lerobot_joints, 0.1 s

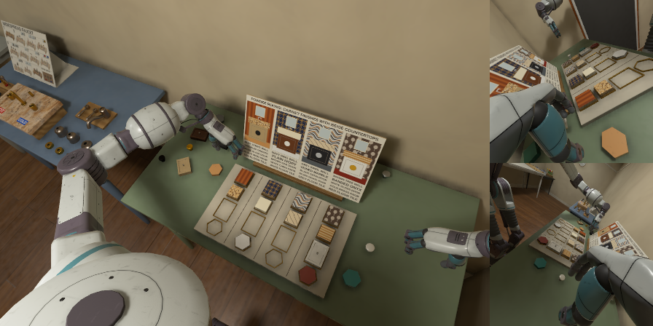R joints 94 80 -86 100 122 -69 -74, 567 -440 202, -1 -1 -100, 7 100 -1, 70, tips 22 12 153, 34 103 155, 9 103 154. L joints 73 57 -63 83 108 -71 -72, 687 341 94, -1 -1 -100, -5 100 -1, 70, tips 21 -12 153, 34 -103 155, 9 -103 155. Torso joints 520. Base. Camera 160 -197 1143, 41 35 -84, 49 -86 -13
{"right_j1.pos": 94.1, "right_j2.pos": 79.7, "right_j3.pos": -85.6, "right_j4.pos": 100.2, "right_j5.pos": 121.6, "right_j6.pos": -69.5, "right_j7.pos": -74.2, "right_grip.pos": 59, "right_thumb_x.pos": 21.6, "right_thumb_y.pos": 12.4, "right_thumb_z.pos": 152.9, "right_index_x.pos": 33.8, "right_index_y.pos": 103.3, "right_index_z.pos": 154.8, "right_middle_x.pos": 9.3, "right_middle_y.pos": 103.2, "right_middle_z.pos": 154.2, "left_j1.pos": 72.8, "left_j2.pos": 57.2, "left_j3.pos": -63.3, "left_j4.pos": 83.4, "left_j5.pos": 108.3, "left_j6.pos": -71.3, "left_j7.pos": -72.1, "left_grip.pos": 59, "left_thumb_x.pos": 21.2, "left_thumb_y.pos": -12.3, "left_thumb_z.pos": 153.3, "left_index_x.pos": 33.8, "left_index_y.pos": -102.9, "left_index_z.pos": 154.8, "left_middle_x.pos": 9.1, "left_middle_y.pos": -103.1, "left_middle_z.pos": 154.8, "t1.pos": 520.2, "forward.pos": 0.0, "left.pos": 0.0, "turn_left.pos": 0.0}

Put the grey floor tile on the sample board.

{"right_j1.pos": 94.1, "right_j2.pos": 79.7, "right_j3.pos": -85.6, "right_j4.pos": 100.1, "right_j5.pos": 121.6, "right_j6.pos": -69.5, "right_j7.pos": -74.2, "right_grip.pos": 60, "right_thumb_x.pos": 21.7, "right_thumb_y.pos": 12.4, "right_thumb_z.pos": 152.9, "right_index_x.pos": 33.7, "right_index_y.pos": 104.0, "right_index_z.pos": 154.7, "right_middle_x.pos": 9.3, "right_middle_y.pos": 103.0, "right_middle_z.pos": 154.1, "left_j1.pos": 73.3, "left_j2.pos": 58.5, "left_j3.pos": -63.5, "left_j4.pos": 80.2, "left_j5.pos": 108.9, "left_j6.pos": -69.1, "left_j7.pos": -70.9, "left_grip.pos": 59, "left_thumb_x.pos": 21.2, "left_thumb_y.pos": -12.4, "left_thumb_z.pos": 153.3, "left_index_x.pos": 33.8, "left_index_y.pos": -102.7, "left_index_z.pos": 154.8, "left_middle_x.pos": 9.1, "left_middle_y.pos": -103.0, "left_middle_z.pos": 154.8, "t1.pos": 520.4, "forward.pos": -0.2, "left.pos": 0.0, "turn_left.pos": 0.0}
